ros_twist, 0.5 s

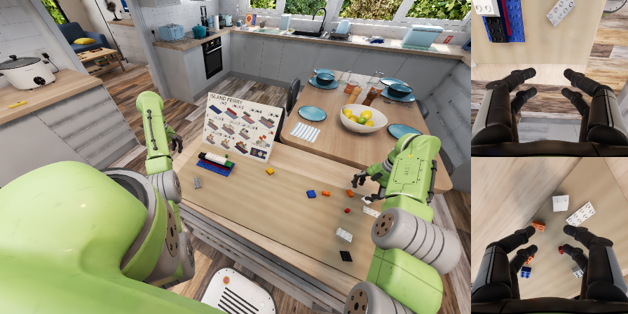R 651 -289 96, -1 0 -100, -67 -74 0, 44, tips 18 -30 147, 18 30 147, -18 30 147, -18 -30 147. L 405 529 146, 0 0 -100, -100 -4 0, 43, tips 18 30 146, 18 -29 146, -18 -30 146, -18 30 147. Base. Camera 104 37 684, 59 31 -75, 46 -89 0

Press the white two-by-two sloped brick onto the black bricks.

right_twist: {linear: {x: 0.018, y: -0.076, z: -0.059}, angular: {x: 0.01, y: 0.02, z: 0.12}}
right_gripper: {position: 0.043}
right_thumb: {thumb_x: 0.000, thumb_y: 0.000, thumb_z: 0.000}
right_index: {index_x: 0.000, index_y: 0.000, index_z: 0.000}
right_middle: {middle_x: 0.000, middle_y: 0.000, middle_z: 0.000}
right_ring: {ring_x: 0.000, ring_y: 0.000, ring_z: 0.000}
left_twist: {linear: {x: 0.000, y: -0.001, z: 0.000}, angular: {x: 0.00, y: 0.00, z: 0.00}}
left_gripper: {position: 0.044}
left_thumb: {thumb_x: 0.000, thumb_y: 0.000, thumb_z: 0.000}
left_index: {index_x: 0.000, index_y: 0.000, index_z: 0.000}
left_middle: {middle_x: 0.000, middle_y: 0.000, middle_z: 0.000}
left_ring: {ring_x: 0.000, ring_y: 0.000, ring_z: 0.000}
cmd_vel: {linear: {x: 0.000, y: 0.000}, angular: {z: 0.000}}
